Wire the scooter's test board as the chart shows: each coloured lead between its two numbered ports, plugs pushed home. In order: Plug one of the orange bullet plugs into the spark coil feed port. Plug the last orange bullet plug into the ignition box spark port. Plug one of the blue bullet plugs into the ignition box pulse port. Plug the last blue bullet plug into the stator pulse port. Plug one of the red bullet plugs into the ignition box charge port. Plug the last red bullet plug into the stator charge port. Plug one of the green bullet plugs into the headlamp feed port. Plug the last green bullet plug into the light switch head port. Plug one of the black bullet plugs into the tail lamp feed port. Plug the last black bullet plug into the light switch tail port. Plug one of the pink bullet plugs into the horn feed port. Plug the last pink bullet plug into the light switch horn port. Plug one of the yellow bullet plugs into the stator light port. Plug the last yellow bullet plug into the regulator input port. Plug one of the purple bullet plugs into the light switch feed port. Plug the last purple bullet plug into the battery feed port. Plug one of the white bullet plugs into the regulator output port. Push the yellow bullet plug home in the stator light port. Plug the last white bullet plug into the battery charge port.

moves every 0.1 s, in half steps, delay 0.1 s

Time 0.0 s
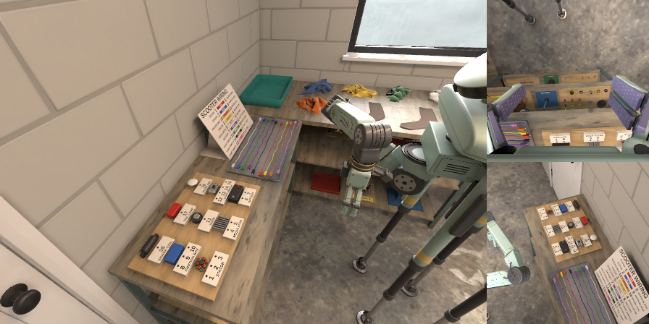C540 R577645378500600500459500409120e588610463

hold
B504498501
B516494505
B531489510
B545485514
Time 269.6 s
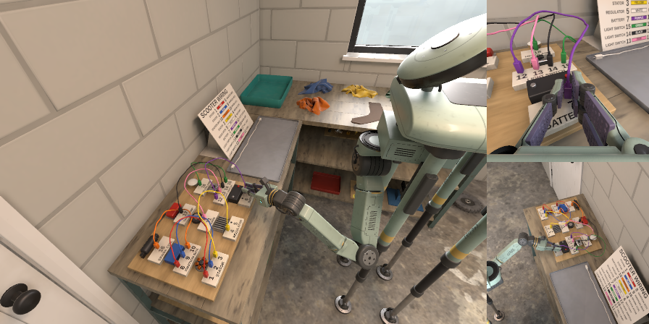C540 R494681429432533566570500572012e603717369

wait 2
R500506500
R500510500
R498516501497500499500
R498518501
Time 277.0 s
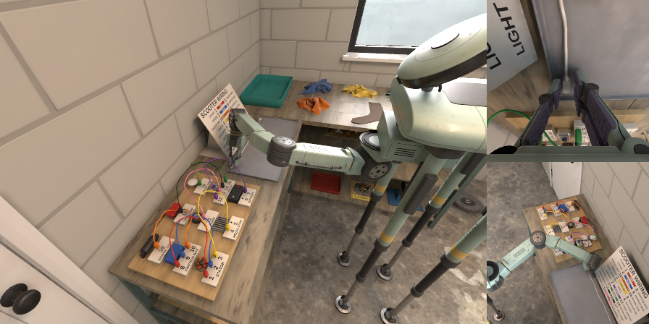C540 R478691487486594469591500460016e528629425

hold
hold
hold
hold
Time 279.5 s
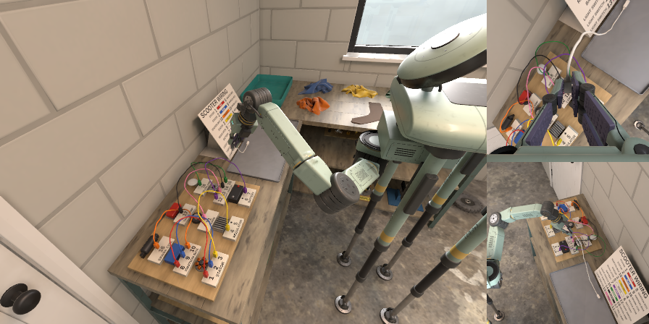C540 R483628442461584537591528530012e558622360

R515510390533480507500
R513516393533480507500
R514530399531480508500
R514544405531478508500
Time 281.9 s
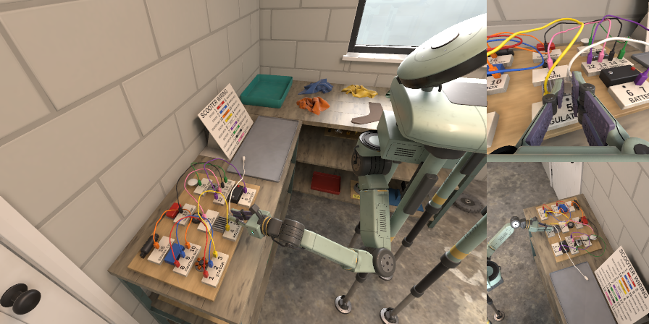C540 R481677389424534555559500581012e605701353

hold
hold
hold
R502508499
R503516497501500502500
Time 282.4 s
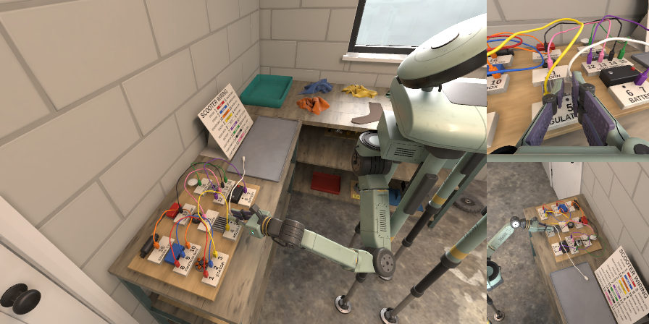C540 R481677389424534555559500581012e606701353

R501520497
R499520498503500501500
R500524500
R502526499
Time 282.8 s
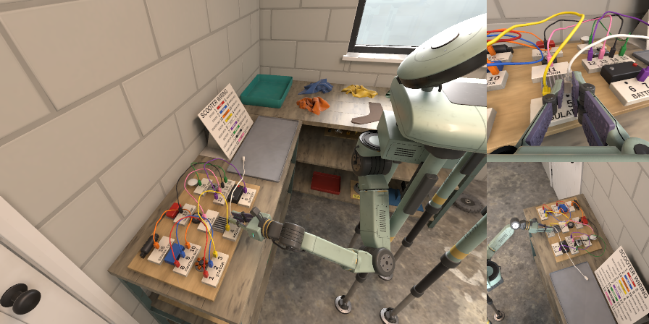C540 R481681389424533556559500581012e607705355

R500528500
R499530503
R497528503
R495522504
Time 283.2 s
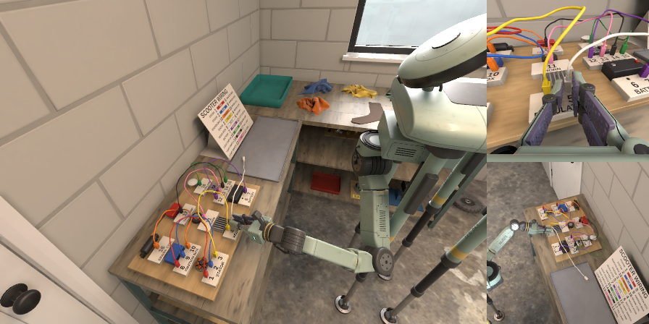C540 R482683388423530556558500581013e608707357

R495508504
R495496504496500495500
R497494503
hold
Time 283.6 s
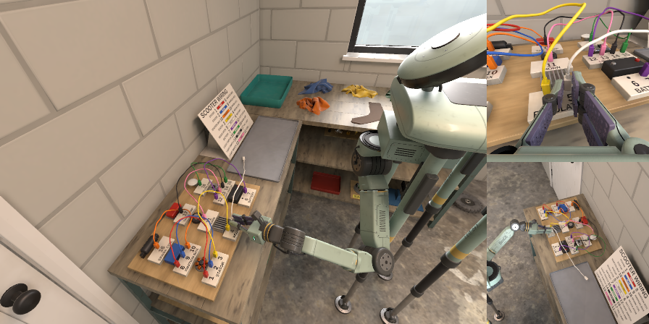C540 R481683389423533555558500581012e608705356

hold
hold
hold
hold
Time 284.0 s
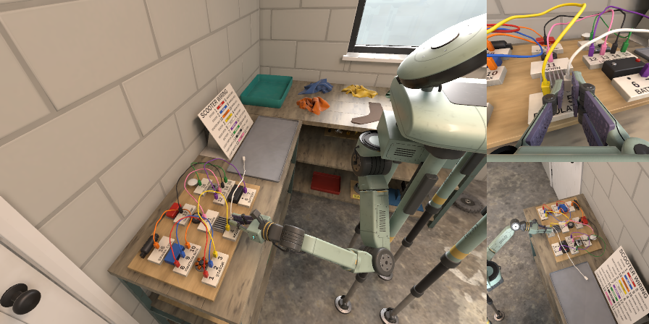C540 R481683389423533555558500581012e608705356

hold
hold
hold
hold
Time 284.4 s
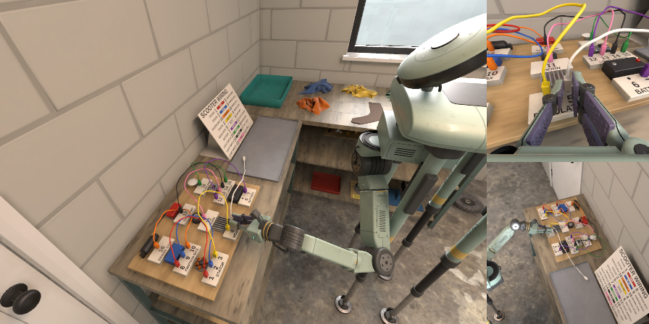C540 R481683389423533555558500581012e608705356

hold
R500500500
R500502500
R500504500
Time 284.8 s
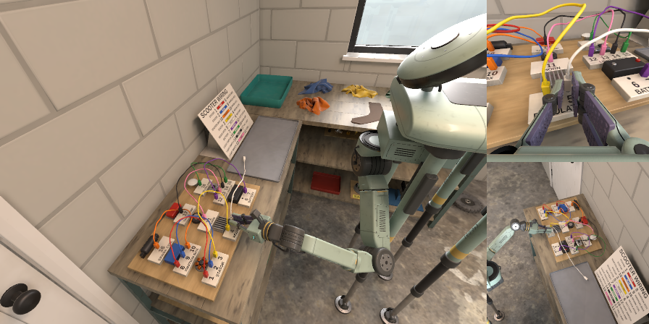C540 R481683389423533555558500581012e608705356

R500506500500500500510
R500506500500500500508
hold
hold
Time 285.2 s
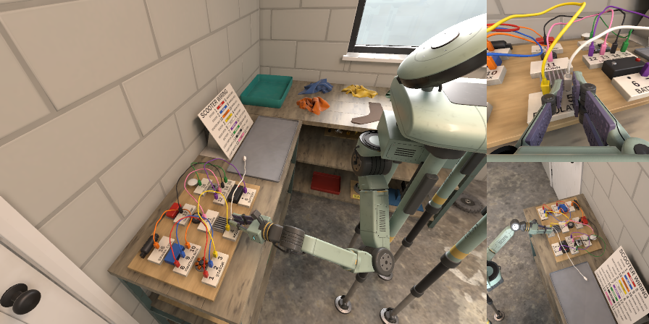C540 R481683389423533555558500581017e608706356

hold
R499500503
R497496503
R491492505
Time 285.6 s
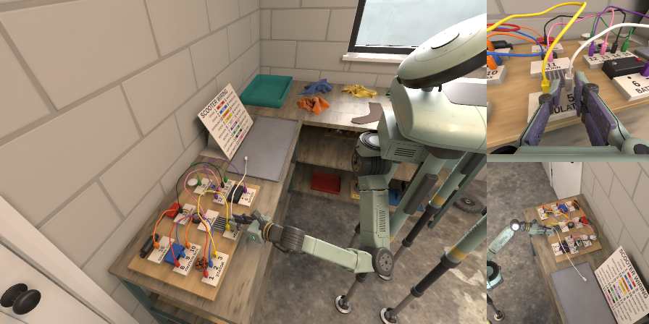C540 R481683389423533555558500581020e608706356

R489486506
R493490505
hold
hold
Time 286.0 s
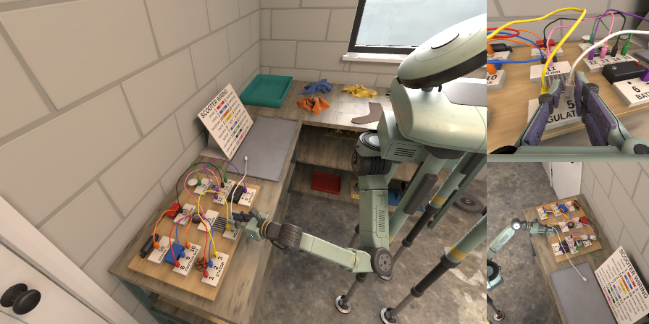C540 R480681390423533555558500581020e606704355

R500500500500500500487
hold
hold
hold
